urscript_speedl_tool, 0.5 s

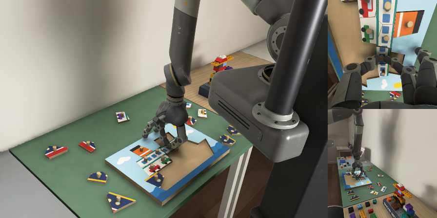R 84 735 973, 0 100 0, -74 0 67, 7, tips 0 -18 175, 30 95 176, 0 12 177, -30 94 176. Base. Camera 782, 4 52 85, 100 -9 0

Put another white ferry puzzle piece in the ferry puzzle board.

speedl(in_tool([0.000, 0.008, 0.002, 0.00, 0.00, 0.00]), a=5)
rq_move(255)
set_thumb([0.000, 0.000, 0.000])
set_index([0.000, 0.000, 0.000])
set_middle([0.000, 0.000, 0.000])
set_ring([0.000, 0.000, 0.000])
set_base([0.000, 0.000, 0.000])
